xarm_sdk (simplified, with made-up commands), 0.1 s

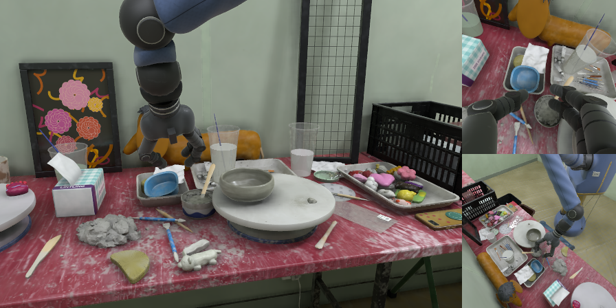R 838 -667 142, 28 -53 -80, -73 -66 18, 38, tips 0 -31 176, 15 29 178, -15 29 178. Camera 378 -16 409, 41 -86 -31, -90 -43 0
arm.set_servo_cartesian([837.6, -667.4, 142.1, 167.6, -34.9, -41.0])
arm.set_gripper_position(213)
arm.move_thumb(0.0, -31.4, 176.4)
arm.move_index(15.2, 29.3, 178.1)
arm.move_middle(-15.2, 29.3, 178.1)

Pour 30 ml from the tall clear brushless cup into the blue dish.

arm.set_servo_cartesian([855.8, -687.3, 122.1, 168.2, -35.4, -42.3])
arm.set_gripper_position(162)
arm.move_thumb(0.0, -23.8, 173.9)
arm.move_index(15.2, 22.7, 176.1)
arm.move_middle(-15.2, 22.7, 176.1)
